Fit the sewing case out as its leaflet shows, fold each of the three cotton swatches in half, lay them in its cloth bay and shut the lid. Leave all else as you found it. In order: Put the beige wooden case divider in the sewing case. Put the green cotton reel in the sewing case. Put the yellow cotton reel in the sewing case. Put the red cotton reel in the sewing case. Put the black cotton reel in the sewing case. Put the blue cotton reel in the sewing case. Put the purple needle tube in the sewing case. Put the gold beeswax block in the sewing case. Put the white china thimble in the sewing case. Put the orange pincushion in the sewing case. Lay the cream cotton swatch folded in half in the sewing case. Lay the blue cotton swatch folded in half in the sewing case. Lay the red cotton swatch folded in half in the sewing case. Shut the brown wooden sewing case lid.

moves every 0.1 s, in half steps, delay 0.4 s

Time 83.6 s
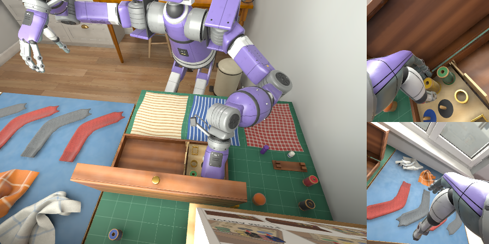C554 R388587385500600500463500407096t515488623i521606624m504606625r487607622e372581464 L517642301501600502520498598038t515480624i524427625m506427625r490459563e580608370

L578466528494486502500e566466543
L590480525497486502500
L596494512498484501500
L598498501497482499500
L599500495497482499500
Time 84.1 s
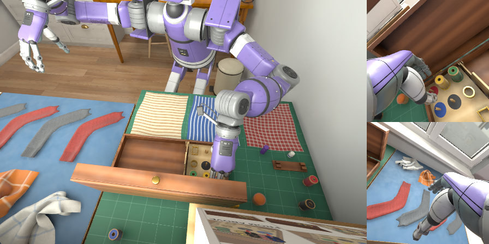C554 R388587385500600500463500407096t515488623i521606624m504606625r487607622e372581464 L527631305500600497512503599046t515484624i524423625m506423625r490460566e589602376

L601502494498482501500
L598502494498484501500
L600500493497484499500
L599500491499482498500
L599502491499482498500
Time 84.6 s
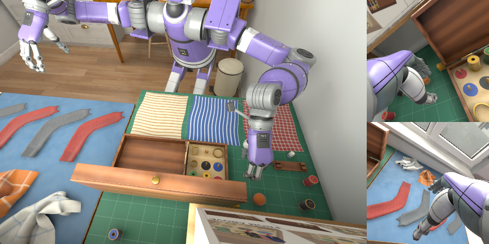C554 R388587385500600500463500407096t515488623i521606624m504606625r487607622e372581465 L553631306500600495497505600046t515484624i524423625m506423625r490460566e603595389

L599502491499484498500
L598502489499484498500
L599506488500482500500
L598510486500482500500
L588516486500486500500
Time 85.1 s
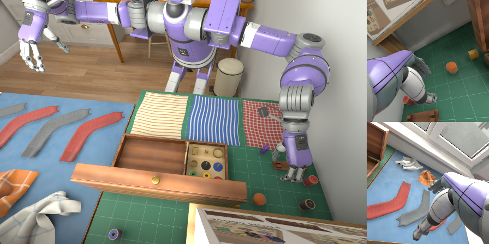C554 R388587385500600500463500407096t515488623i521606624m504606625r487607622e372581465 L579631304501600494482507598046t515484624i524423625m506423625r490460566e609587398

L578522488499490498500
L556528490
L534530494
L513522499
hold
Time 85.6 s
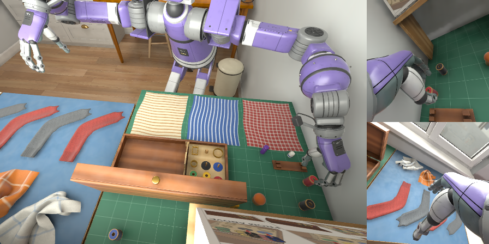C554 R388587385500600500463500407096t515488623i521606624m504606625r487607622e372581465 L603634300502600494469506595046t515484624i524423625m506423625r490460566e610585401

hold
L500500500
Lt500498500i500501500m500502500
L500506500t500495500
L500512500t500498500
L500522500t500496499i500501500m500502499
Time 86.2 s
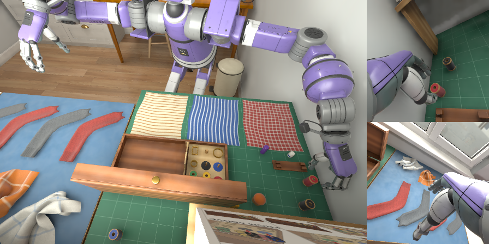C554 R388587385500600500463500407096t515488623i521606624m504606625r487607622e372581465 L608639300503600493468507595046t515484624i524423625m506423625r490460566e610586401

L500528500t500501500i500501500m501500500
L500530500m500499500
L499528498m500499501
L500522500
L500514500t500501500
L500506500
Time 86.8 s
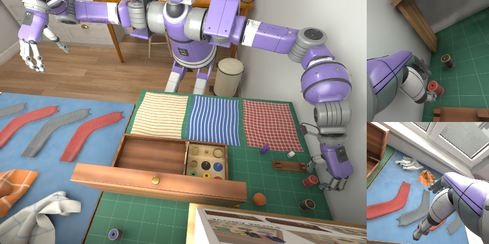C554 R388587385500600500463500407096t515488623i521606624m504606625r487607622e372581465 L608643300503600493468507595040t515480624i523424625m507425625r490460566e610587400

L500502500
hold
hold
Lt500498500i500501500m500503499
Lt500495500i500504500m500506499
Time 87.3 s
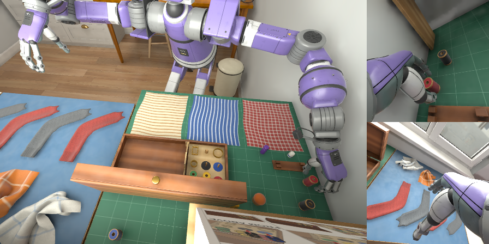C554 R388587385500600500463500407096t515488623i521606624m504606625r487607622e372581465 L608648300503600493468507595042t515482624i523424625m506424626r490460566e609588399

Lm500505500
Lt500496500i500504500m500504500
Lt500496500i500504500m500504500
Lt500496500m500505500
Lt500496500i500503500m500505500
Lt500496500i500503500m500504500
Lt500496500i500503500m500505500
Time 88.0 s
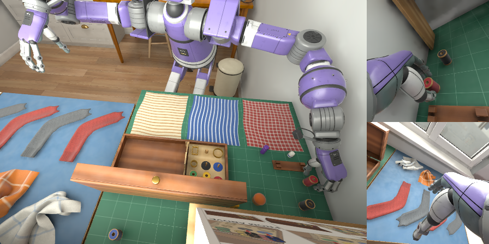C554 R388587385500600500463500407096t515488623i521606624m504606625r487607622e372581465 L608648300503600493468507595032t515477624i523429625m506430625r490460566e609588399

Lt500501500i500503500m500501500
Lt500501500i500504501m500499500
hold
Lt500494499i500499500m500503499
Lt501488497i500502498m500506498r500500498
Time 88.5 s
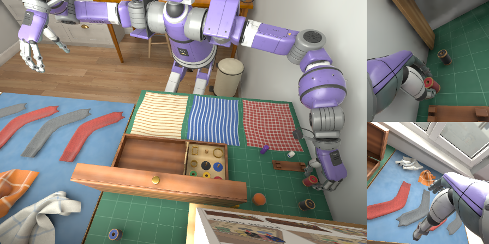C554 R388587385500600500463500407096t515488623i521606624m504606625r487607622e372581465 L608648300503600493468507595023t515472625i524433625m506436626r490460566e609588400

Lr500500497
Lt501489497i499504498m500506498
Lt501489497i499505499m499507498r500500497
Lr500500497
Lt500489497
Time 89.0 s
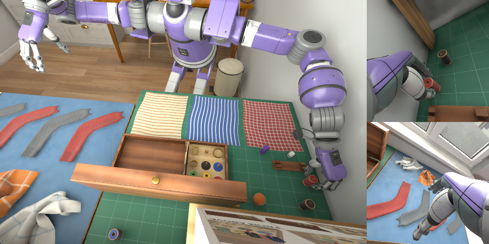C554 R388587385500600500463500407096t515488623i521606624m504606625r487607622e372581465 L608648300503600493468507595021t515471624i524434625m506436625r490459565e609588399

L500498500t500488497m500507497r500500497
L500482500i499506498
L496462500r500499497
L476448504500502500500t500487496
L453444509501504502500r500499498
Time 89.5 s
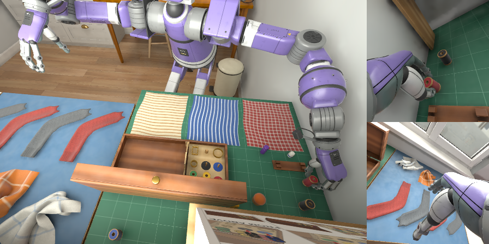C554 R388587385500600500463500407096t515488623i521606624m504606625r487607622e372581465 L608648300503600493468507595020t516471624i524435625m506437625r490459561e609588399

L434456512501508502500t500486496r500499498
L422472512500512500500t501485496i499506498m500508497
L412482512500514500500r500499499
L411488510500514500500t501484496
L409492511500516500500i499507499
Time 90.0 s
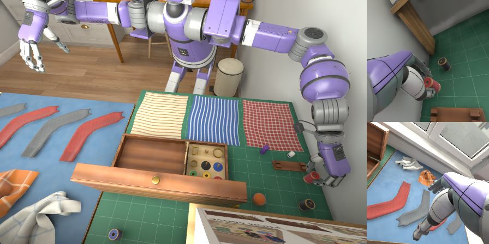C554 R388587385500600500463500407096t515488623i521606624m504606625r487607622e372581465 L601637301502600493470507595020t515471624i524435625m506437625r490458557e610585401

L411496510501516502500
L410496508501516502500
L410498508500516500500
L408500509500516500500e482520469
L413498509501516502500e480518470
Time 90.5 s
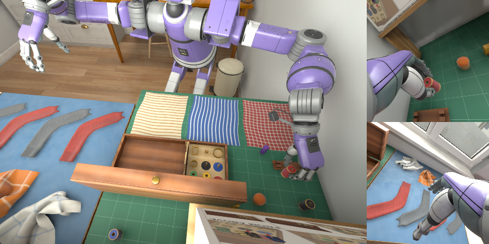C554 R388587385500600500463500407096t515488623i521606624m504606625r487607622e372581464 L579633304502600493483507598019t515470624i524435625m506437625r490457555e608588398

L413496506501516502500
L409500506500518500500
L410500504500516500500
L413502499500514500500
L420504487500512500500
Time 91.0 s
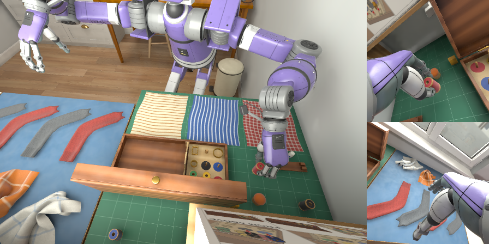C554 R388587385500600500463500407096t515488623i521606624m504606625r487607622e372581464 L555632306500600493497507600019t515470624i524435625m506437625r490457555e603594390

L433506477500508500500
L457510471500504500500
L477514472
L492510481
hold
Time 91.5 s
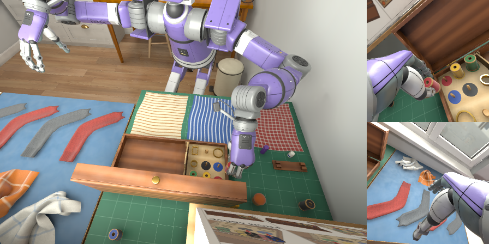C554 R388587385500600500463500407096t515488623i521606624m504606625r487607622e372581464 L533633305500600493510507599019t515470624i524435625m506437625r490457555e592602378

hold
L500500500
hold
L500502500502500499500
L502502499503500498500
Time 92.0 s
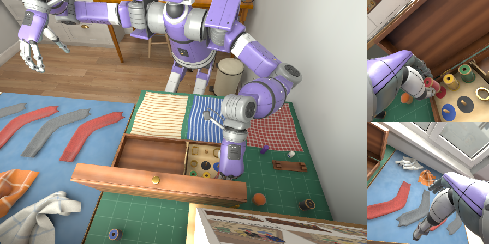C554 R388587385500600500463500407096t515488623i521606624m504606625r487607622e372581464 L528635300499600493511507599019t515470624i524435625m506437625r490457555e588604375

L502504499
L500506500
L500508500
L500508500
L500510500
L500510500t500485495i498508497
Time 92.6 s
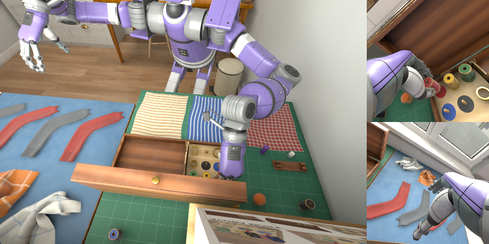C554 R388587385500600500463500407096t515488623i521606624m504606625r487607622e372581464 L528635300500600495511505599019t515470624i524435625m506437625r490457555e588605375

hold
hold
hold
L500504500
L500510500
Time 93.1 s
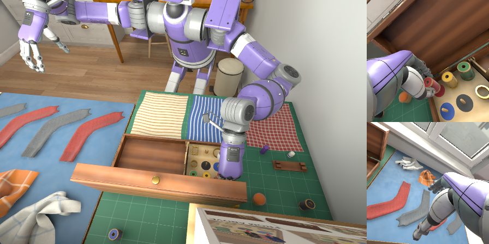C554 R388587385500600500463500407096t515488623i521606624m504606625r487607622e372581464 L528638300500600495511505599019t515470624i523435625m506437625r490457555e588605375

L500514500
L500512500
L500512500
L500512500
L500512500
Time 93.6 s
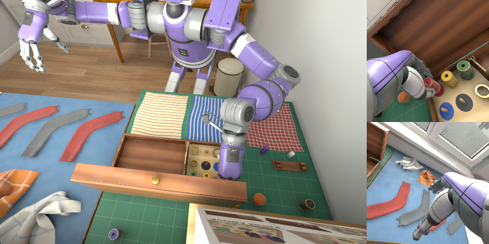C554 R388587385500600500463500407096t515488623i521606624m504606625r487607622e372581464 L528639300500600495511505599019t514471624i523435625m506437625r490457555e588606376

L500510500
L500508500
hold
L500506500
hold
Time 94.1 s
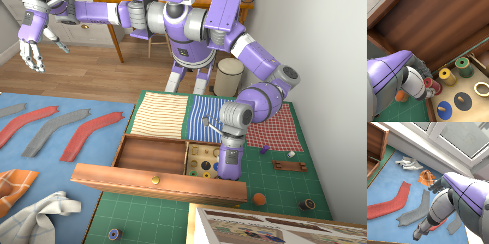C554 R388587385500600500463500407096t515488623i521606624m504606625r487607622e372581464 L529642300500600495511505599019t514471624i523435625m506437625r490457555e588607376

hold
L501502502502500499500t501489497i499506499m500506498
L501500502t500496499i500502499m500502499
Lt500501500i500499500m500499500
Lt500501500i500499500m500499500
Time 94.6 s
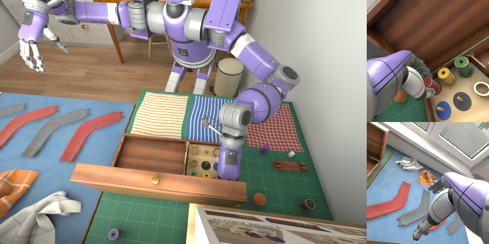C554 R388587385500600500463500407096t515488623i521606624m504606625r487607622e372581464 L528642300500600494511506599019t515470624i523435625m506437625r490457555e588607376

Lt500502500i500498500m500498500
Lt500502500i500498500m500498500
Lt500505500i500494500m500493500r500501502
Lt500505500r500501505
Li500497500r500501505
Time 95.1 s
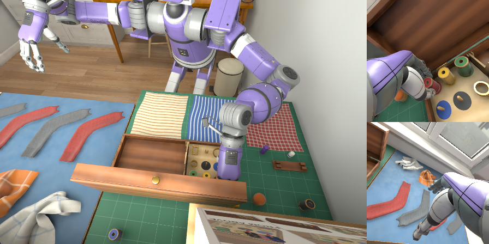C554 R388587385500600500463500407096t515488623i521606624m504606625r487607622e372581464 L528642300501600495511505599023t515472624i523433625m506435625r490457555e588607376

Lr500501505
L500496500t501503500i500498500m500497500r500501505
L500478500t501505500i500496500m500496500r500501505
L504460502499500503500
L525450513499496503500
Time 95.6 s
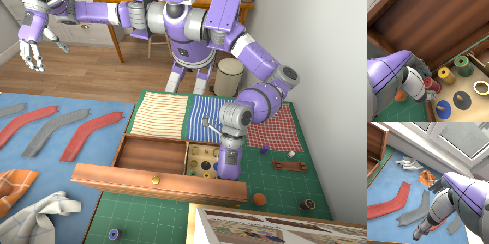C554 R388587385500600500463500407096t515488623i521606624m504606625r487607622e372581464 L528643300501600495511505599035t514478624i523428625m506428625r490458560e588607376

L547454522500492500500
L570468519500488500500e546464534
L585484510501486502500m500499500
L590494496500484500500
L590500485500482500500
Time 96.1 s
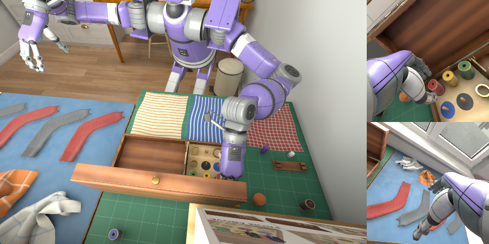C554 R388587385500600500463500407096t515488623i521606624m504606625r487607622e371581464 L531634302500600495509505599043t515482624i524424625m506425625r490460566e592603378

L590504477502480499500
L588502474500480500500
L589502471500482500500
L588502470500482500500
L586504463500482500500
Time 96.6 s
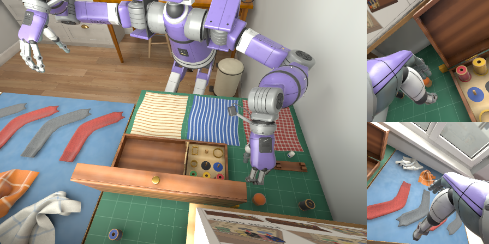C554 R388587385500600500463500407096t515488623i521606624m504606625r487607622e372581464 L554631302500600495495505600044t515483624i524424625m506424625r490460566e601596387

L580506458499482498500
L578506454499482498500
L576508451499482498500e479506475
L566514455499486498500
L558520460499488498500
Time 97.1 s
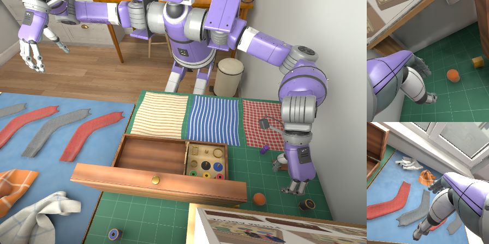C554 R388587385500600500463500407096t515488623i521606624m504606625r487607622e372581464 L577632293500600495478505598044t515483624i524424625m506423625r490460566e601596388

L542526473499492498500
L525526484
L512518492
hold
hold
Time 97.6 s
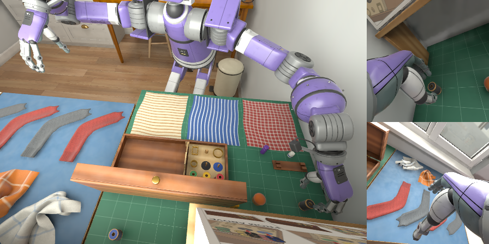C554 R388587385500600500463500407096t515488623i521606624m504606625r487607622e372581464 L594636282502600496466504594044t515483624i524424625m506423625r490460566e596598381

hold
L499506498i500499500
L499514498t500495500i500502500m500503499
L499522498501498502500t500499500i500501500m500501500
L500526500t500495499i500502500m500503499
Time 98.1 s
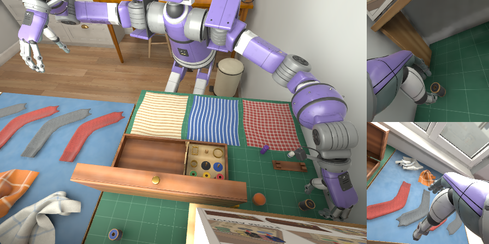C554 R388587385500600500463500407096t515488623i521606624m504606625r487607622e372581464 L597639281502600495465505594044t515483624i524424625m506423625r490460566e595599381

L498528501503500501500t500501500i500500501m500499500
L500528500
L499522498
L499516498
Li500500499
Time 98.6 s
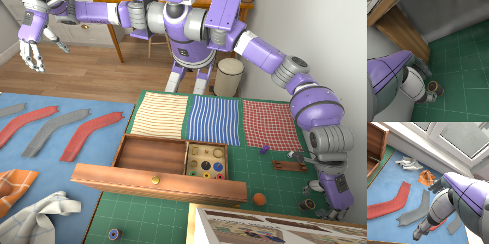C554 R388587385500600500463500407096t515488623i521606624m504606625r487607622e372581464 L597643281501600496464504593039t515479624i523425625m506426625r490460566e595601380

Lt500501500
hold
hold
Lt500498500i500502500m500502500
Lt500496500i500504500m500504500
